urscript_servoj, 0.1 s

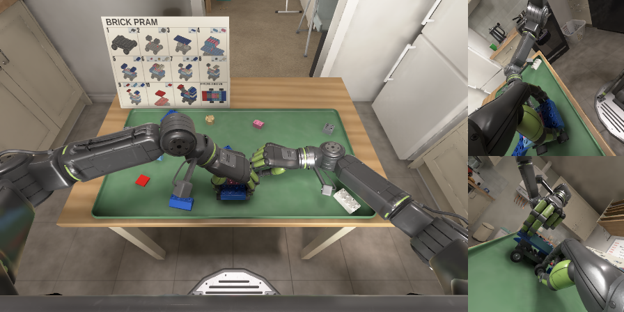R joints 30 36 -49 78 133 -59 -98, 425 -54 33, 0 70 -71, 1 71 70, 4, tips 15 33 125, 16 60 126, 6 44 74, -10 40 66, -21 39 60. L joints 57 35 -75 115 75 -61 -18, 345 0 83, 0 -1 -100, 2 100 -1, 57, tips 16 -8 124, 24 -81 126, 7 -81 125, -10 -43 56, -22 -41 51. Torso joints 457. Base. Head 0 55. Camera 92 0 595, 57 0 -82, 0 -100 0
servoj([0.5178, 0.6232, -0.8507, 1.3665, 2.3241, -1.0384, -1.7142]) # right
rq_move(245) # right
set_thumb([0.015, 0.033, 0.125]) # right
set_index([0.016, 0.060, 0.126]) # right
set_middle([0.006, 0.044, 0.074]) # right
set_ring([-0.010, 0.040, 0.066]) # right
set_little([-0.021, 0.039, 0.060]) # right
servoj([1.0004, 0.6033, -1.3114, 2.0074, 1.3119, -1.0594, -0.3166]) # left
rq_move(103) # left
set_thumb([0.016, -0.008, 0.124]) # left
set_index([0.024, -0.081, 0.126]) # left
set_middle([0.007, -0.081, 0.125]) # left
set_ring([-0.010, -0.043, 0.056]) # left
set_little([-0.022, -0.041, 0.051]) # left
set_torso([0.457])
set_base([0.000, 0.000, 0.0000])
set_head([-0.0002, 0.9613])

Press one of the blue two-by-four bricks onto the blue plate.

servoj([0.5179, 0.6203, -0.8557, 1.3596, 2.3179, -1.0376, -1.7142]) # right
rq_move(254) # right
set_thumb([0.015, 0.034, 0.124]) # right
set_index([0.017, 0.053, 0.124]) # right
servoj([0.9870, 0.6046, -1.3197, 1.9989, 1.2986, -1.0488, -0.3212]) # left
rq_move(142) # left
set_thumb([0.018, -0.047, 0.116]) # left
set_index([0.023, -0.063, 0.122]) # left
set_middle([0.006, -0.062, 0.120]) # left
set_ring([-0.010, -0.043, 0.055]) # left
set_little([-0.021, -0.041, 0.051]) # left
set_head([0.0023, 0.9601])
